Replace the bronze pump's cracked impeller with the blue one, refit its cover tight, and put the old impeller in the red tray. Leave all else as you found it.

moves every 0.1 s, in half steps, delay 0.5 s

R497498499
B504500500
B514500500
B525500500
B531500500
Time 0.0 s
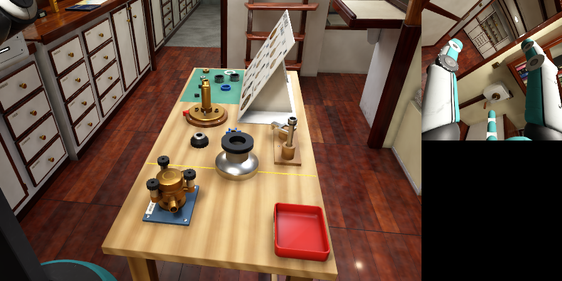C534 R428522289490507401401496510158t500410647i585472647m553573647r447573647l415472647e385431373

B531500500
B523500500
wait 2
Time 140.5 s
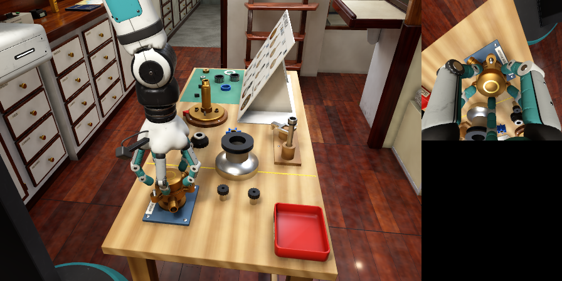C534 R474611384500600500504500600063t500460646i538488646m523532647r477532646l462487646e435454383

Rt500504499i494502498m495493497r504495498l506502498
Rt500508497i488504495m492489494r507490495l512504495
Rt500511496i484505494m490486493r509487494l516505494
Ri485505494l515505494
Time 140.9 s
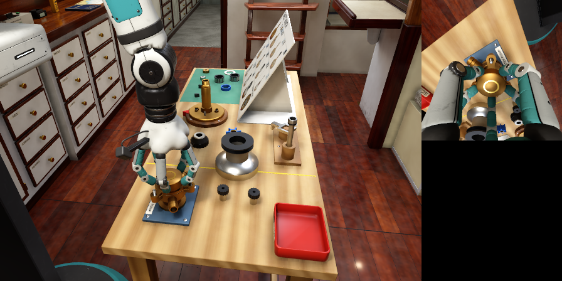C534 R474611384500600500504500600054t500464647i533489647m520528647r480528647l466489647e435454383

Rt500510496r509488494
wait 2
R497492499
R497486499
R497478499
R497474499
R499470498
R501470496
R511472488500502500500
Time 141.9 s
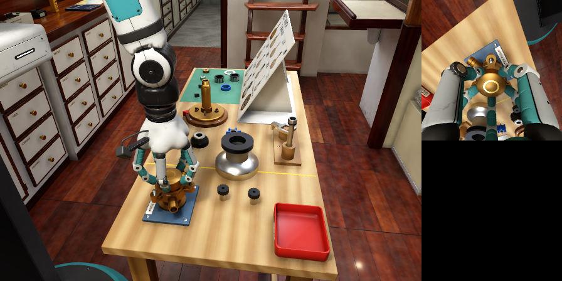C534 R474610384500600500504500600051t500466646i532489646m519527646r480527646l467490646e434453383

R525476480
R543484470500504500500
R556494459500506500500
R567500452500506500500
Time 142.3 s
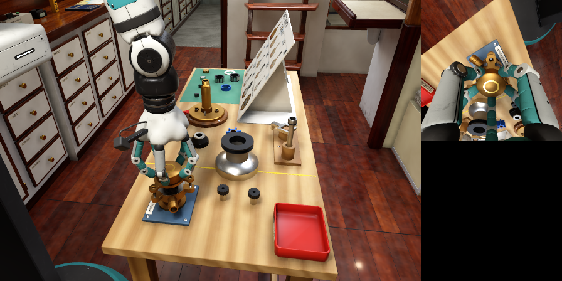C534 R474605383500600500504500600051t500466646i532489646m519527646r480527646l467490646e431450383

R574504447500504500500
R570520451499504498500
R560538456499506498500
R541554470499506498500
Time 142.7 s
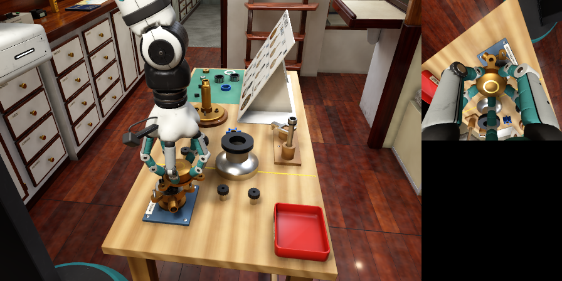C534 R481601378500600500507500600051t500466646i532489646m519527646r480527646l467490646e430449381

R524562482499506498500
R512556490
R505544494499502498500
R499532496
